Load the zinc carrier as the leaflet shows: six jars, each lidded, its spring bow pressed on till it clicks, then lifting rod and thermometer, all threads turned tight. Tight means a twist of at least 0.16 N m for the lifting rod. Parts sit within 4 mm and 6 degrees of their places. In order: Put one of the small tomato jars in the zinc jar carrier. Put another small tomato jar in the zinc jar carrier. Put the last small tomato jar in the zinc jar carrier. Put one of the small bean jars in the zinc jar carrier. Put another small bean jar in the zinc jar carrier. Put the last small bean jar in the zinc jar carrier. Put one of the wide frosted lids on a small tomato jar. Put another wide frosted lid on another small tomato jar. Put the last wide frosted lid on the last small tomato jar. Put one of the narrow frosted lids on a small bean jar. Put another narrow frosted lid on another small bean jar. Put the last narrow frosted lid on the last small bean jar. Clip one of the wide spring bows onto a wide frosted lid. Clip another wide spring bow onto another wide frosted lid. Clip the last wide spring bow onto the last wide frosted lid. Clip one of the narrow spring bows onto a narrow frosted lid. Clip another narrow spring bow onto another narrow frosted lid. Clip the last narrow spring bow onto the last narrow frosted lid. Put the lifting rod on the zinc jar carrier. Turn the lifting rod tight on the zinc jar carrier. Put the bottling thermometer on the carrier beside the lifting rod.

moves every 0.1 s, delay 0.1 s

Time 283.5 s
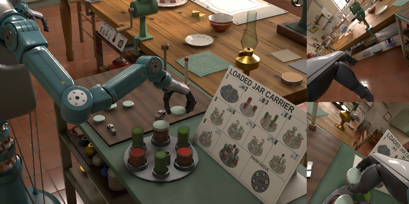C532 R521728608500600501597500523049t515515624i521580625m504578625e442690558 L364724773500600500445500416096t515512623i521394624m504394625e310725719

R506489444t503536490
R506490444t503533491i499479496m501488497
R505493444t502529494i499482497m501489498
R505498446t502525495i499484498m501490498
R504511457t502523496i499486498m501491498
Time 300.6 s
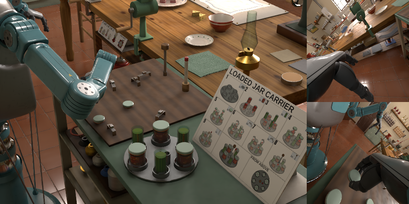C532 R443736646500600501454499589035t515522624i521573625m504571625e446683556 L364724772500600500445500416096t515512623i521394624m504394625e311725719

R522494469500508500500t502522494i500485496m501492497e473502479
R524494466500509500500t502527492i499482495m501490497e465515480
R527494460499510500500t503532489i499479494m501489496e464515482
R530493456499511500500t503537487i499476493m500487496
R532493453499511500500t503537486
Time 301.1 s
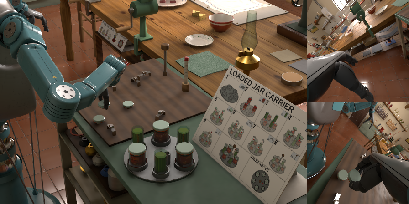C532 R457732627499600501470499595035t515522624i521573625m504571625e429682543 L364724773500600500445500416096t515512623i521394624m504394625e311725719

R532492453499511500500
R532492453499511500500t504535487i499477493m501488496
R532492454499512500500t504533489i498478494
R532493454499512500500t504530490i498480494m501489496e493499497
R532493454499512500500t503528491i498481495m501490497e499496498
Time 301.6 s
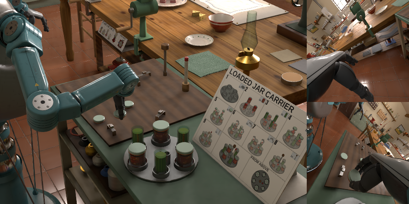C532 R472728605500600501487499599034t514523624i522573625m504571625e421685541 L364724773500600500445500416096t515512623i521394624m504394625e311725719

R532493453499511500500t503526492i499482496m501491497e503495499
R532493453499511500500i500483496e505495500
R531493454499512500500t502525493m501492497e508495501
R531493454499512500500t502524493i499483496e511492501
R532494454499512500500
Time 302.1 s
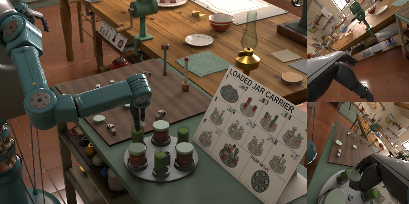C532 R490723579500600501510499599035t515522624i522573625m504571625e423681540 L364724773500600500445500416096t515512623i521394624m504394625e310725719

R531497455499511501500t502525492m500491497
R528503459499510501500t502528491i499481495m500490497
R523510465499509500500t502530490i499479494m501489497
R515515477499506500500t503532489i499478494
R507517489499503500500m501489496
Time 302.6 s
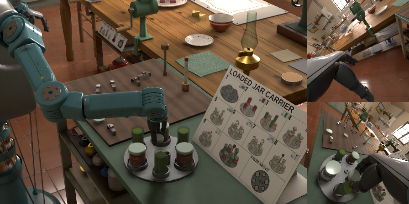C532 R505724559500600501527499596035t515523624i521573625m504571625e432677543 L364724773500600500445500416096t515512623i521394624m504394625e311725719

hold
R500505499t502525493i499483496m500491497
Rt501522494i499485496m500492498
Rm500493498
Rt501521495i499486497m501493498
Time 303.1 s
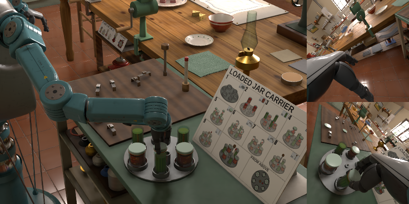C532 R506728557500600500529500596035t515522624i522573625m504571625e433678544 L364724773500600500445500416096t515512623i521394624m504394625e311725719

R500502500
R501505499t502522494i499485497
R501507499
R501507500t502524493m500492497
R500506500i499484496
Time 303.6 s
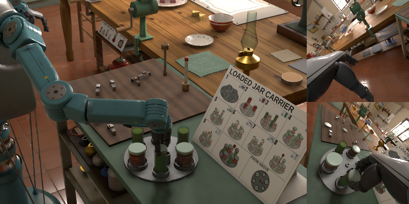C532 R506729557500600500529500596035t515522624i522573625m504571625e433678544 L364724773500600500445500416096t515512623i521394624m504394625e311725719

R500505500
R500503500t501511498i499492499m501496499
Rt500499500i500501500m501500500
Rt500499500m500501500
Rt500499500i500502500m500502500
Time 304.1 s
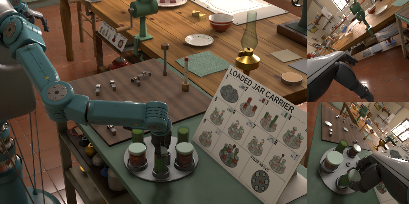C532 R506731557500600500529500596038t515520624i522574626m504572625e434679544 L364724773500600500445500416096t515512623i521394624m504394625e311725719

Rt500499500i500502500m500502500
Rt500498500i500503500m500503500
Rt500498500i500502500
Ri500499500m500501500
R499494500t500494500i500504500m500506500
R499485501m500506500
R493481510500497500500e492495494
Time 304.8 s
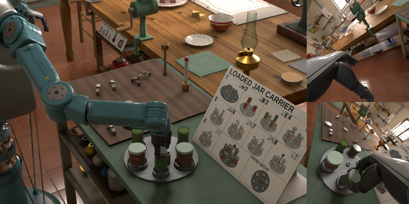C532 R506730557500600500529500596048t515515624i522579626m504578625e433679544 L364724773500600500445500416096t515512623i521394624m504394625e311725719

R483483523500493500500t501500500i499499500m501500500e485500492
R474490534500490500500t500497500i499502500m500503500e480507492
R470498540500489500500t500497500e480510494
R468505542501488500500i500503500e482509495
R467508543501487501500e485509497
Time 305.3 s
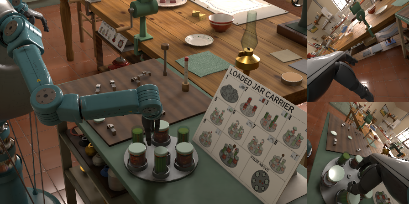C532 R496724569500600499517501599056t515511624i521582626m504582625e426680541 L364724773500600500445500416096t515512623i521394624m504394625e311725719

R467510543501487501500
R468510543501487501500
R468510543501487500500
R467510543501488500500
R467509543501488501500e500501501
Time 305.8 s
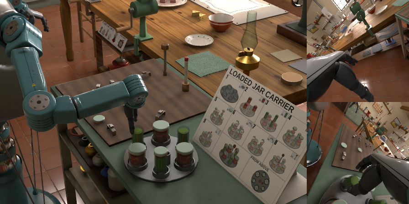C532 R480729591500600499494501600058t515510624i521583626m504583625e420685540 L364724773500600500445500416096t515512623i521394624m504394625e311725719

R467509543501487501500e505499502
R468510542501487500500e509499503
R468510543501488500500
R468510543500488500500
R468510542500487500500
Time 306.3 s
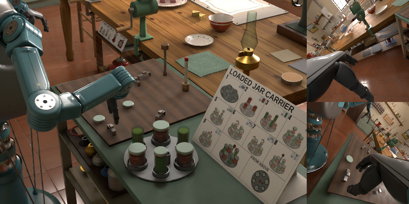C532 R463734613500600500472501596058t515510624i521583626m504583625e423685541 L364724772500600500445500416096t515512623i521394624m504394625e311725719

R471512539501488501500
R475513535501490501500
R481514526501493500500
R488514516501496500500
R494511507501498500500
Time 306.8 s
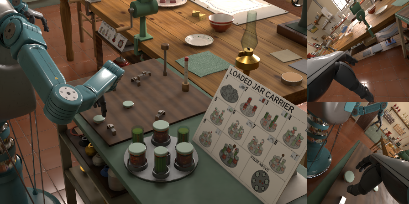C532 R449740632500600499455501589058t515510624i521583626m504583625e436683547 L364724773500600500445500416096t515512623i521394624m504394625e311725719

hold
R500501501
hold
hold
R501509500
R501518500t500504500i500498500m500497500
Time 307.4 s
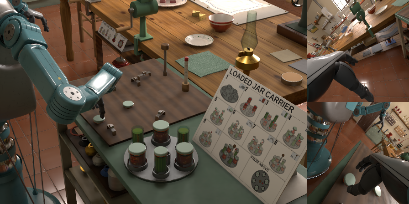C532 R447743634500600500453500588058t515510624i521583626m504583625e437684549 L364724773500600500445500416096t515512623i521394624m504394625e311725719

R500520500t501505500i500497500m500499500
R500516500t501521497i500487499m500494499
R500510500t500502500i500497500m500497500
Rt501513498i500491499m500493499
Rt500492501i500503500m500500501
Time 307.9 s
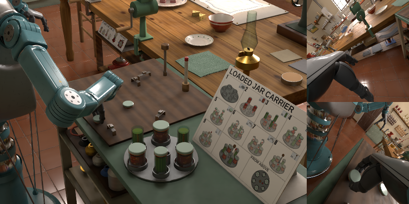C532 R447751634500600500453500588041t515522624i521576625m504579625e436687550 L364724773500600500445500416096t515512623i521394624m504394625e311725719

Rt500496501i500501500m500499501
Ri500501500m500496500
Rt499500500m500495500
Rt500501500m500495500
Rt501510498i500494499m500498499
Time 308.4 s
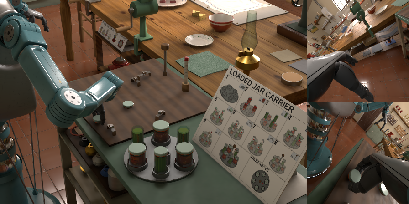C532 R447751634500600500453500588044t515517625i521577625m504574625e436687550 L364724773500600500445500416096t515512623i521394624m504394625e311725719

Rt502529493i500482497m500493498
Rt504543483i499472492m500487495
Rt505544481i499470490m501484494
R500498499t505543481i499469489m501482494
R503490497500501500500i499468489
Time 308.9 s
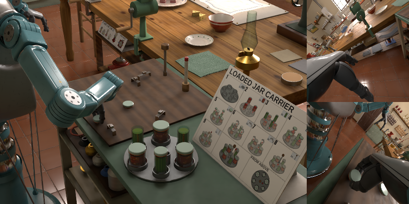C532 R447751634500600500453500588034t515524624i522574625m504572625e436687550 L364724773500600500445500416096t515512623i521394624m504394625e311725719

R508481492500503500500i498469489
R516475482500506500500t506540483i496473491m501484495
R524473472500509500500t506535487i496477493m500487496
R531474465500512500500t506530490i496481495m500488497
R535476461499514500500t505527492i498483496m500490497
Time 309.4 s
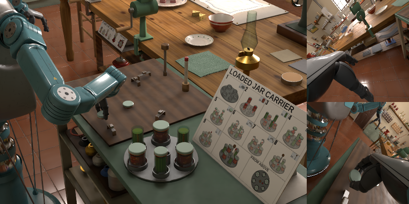C532 R455740625500600501462500593035t514523624i522573625m504571625e429682543 L364724773500600500445500416096t515512623i521394624m504394625e311725719

R536479459499514500500t504524493i499484496m501491497
R536480459499514500500t502522494i499485497m501492498
R537480459500514500500t501522494m501493498
R537481459500514500500t501524493i499484496m501492497
R535486461499514501500t501528492i499481495m501490497e500495498
